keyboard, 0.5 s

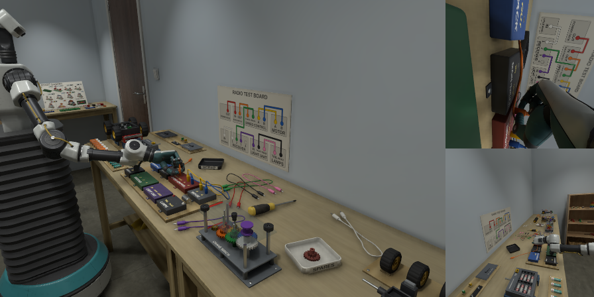R -191 488 1178, 69 54 -49, 62 -8 78, 0, tips 16 36 106, 18 57 109, 7 45 62, -10 43 56, -22 42 50. Base. Camera 533, -1 31 95, 100 3 0

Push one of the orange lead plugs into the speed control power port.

> d1 r8 w3
